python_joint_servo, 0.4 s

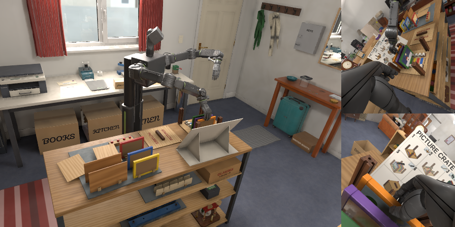R joints 96 9 -120 70 64 -66 101, 649 -51 148, 3 1 -100, 90 -44 2, 9, tips 13 28 105, 18 50 106, 4 50 106, -11 49 102, -23 46 92. L joints 105 69 -92 85 124 -80 -53, 508 345 341, 0 0 -100, -35 94 0, 81, tips 13 10 103, 18 -89 104, 3 -90 105, -11 -90 102, -24 -88 86. Torso joints 825. Base. Camera 1178 -1653 1079, -41 77 -48, 86 51 9
right.servo_j([1.677, 0.150, -2.091, 1.229, 1.122, -1.144, 1.769])
right.gripper.move(0.009)
right.move_thumb(0.013, 0.028, 0.105)
right.move_index(0.018, 0.050, 0.106)
right.move_middle(0.004, 0.050, 0.106)
right.move_ring(-0.011, 0.049, 0.102)
right.move_little(-0.023, 0.046, 0.092)
left.servo_j([1.841, 1.212, -1.614, 1.480, 2.160, -1.395, -0.931])
left.gripper.move(0.081)
left.move_thumb(0.013, 0.010, 0.103)
left.move_index(0.018, -0.089, 0.104)
left.move_middle(0.003, -0.090, 0.105)
left.move_ring(-0.011, -0.090, 0.102)
left.move_little(-0.024, -0.088, 0.086)
torso.move(0.825)
base.move(0.000, 0.000, 0.000)

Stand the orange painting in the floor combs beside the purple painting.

right.servo_j([1.661, 0.145, -2.092, 1.219, 1.109, -1.138, 1.774])
right.gripper.move(0.000)
right.move_thumb(0.012, 0.042, 0.100)
right.move_index(0.017, 0.041, 0.102)
right.move_middle(0.004, 0.045, 0.103)
right.move_ring(-0.010, 0.047, 0.102)
right.move_little(-0.023, 0.047, 0.092)
left.servo_j([1.840, 1.211, -1.614, 1.479, 2.160, -1.394, -0.932])
